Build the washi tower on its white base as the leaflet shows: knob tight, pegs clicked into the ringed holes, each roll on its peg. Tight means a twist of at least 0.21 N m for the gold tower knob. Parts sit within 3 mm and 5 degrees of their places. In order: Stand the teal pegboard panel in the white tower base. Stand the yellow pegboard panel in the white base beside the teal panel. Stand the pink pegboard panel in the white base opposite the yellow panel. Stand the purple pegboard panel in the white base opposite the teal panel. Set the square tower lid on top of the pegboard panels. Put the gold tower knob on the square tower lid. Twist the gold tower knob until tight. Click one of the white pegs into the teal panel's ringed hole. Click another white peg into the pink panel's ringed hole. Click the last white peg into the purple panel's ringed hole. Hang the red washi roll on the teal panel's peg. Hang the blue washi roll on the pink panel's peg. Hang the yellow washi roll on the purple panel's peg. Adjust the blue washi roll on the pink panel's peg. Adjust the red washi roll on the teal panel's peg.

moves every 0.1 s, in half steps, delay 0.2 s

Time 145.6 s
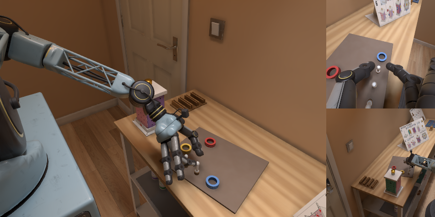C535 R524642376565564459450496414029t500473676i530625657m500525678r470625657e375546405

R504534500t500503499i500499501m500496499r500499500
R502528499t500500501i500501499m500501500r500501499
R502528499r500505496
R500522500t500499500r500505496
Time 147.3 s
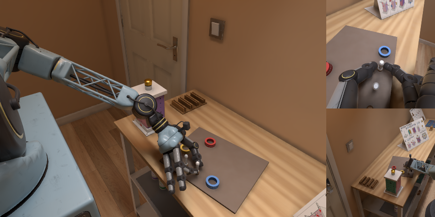C535 R526655377565564459450496414013t500480676i530625657m500517678r470623659e379556406

Rt500504500m500496500
Rt500502499m500496498
Rt500507497i500497503m500487495r500499501
Rt500512494i500493506m500479490r500495504
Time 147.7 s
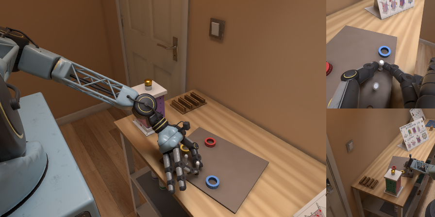C535 R526655377565564459450496414007t500484676i530625657m500514678r470623659e379556406

Rt500514494i500492507m500478490r500491507
Rt500514494i500492506m500478490r500491507
Ri500492506r500492506
Ri500492506r500492505
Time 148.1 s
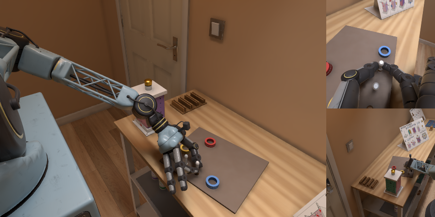C535 R526655377565564459450496414004t500485675i530620662m500512677r470618663e379556406

Ri500492505r500492505
Ri500492505r500492505
R500498500r500492505
R500490500i500493504r500493504
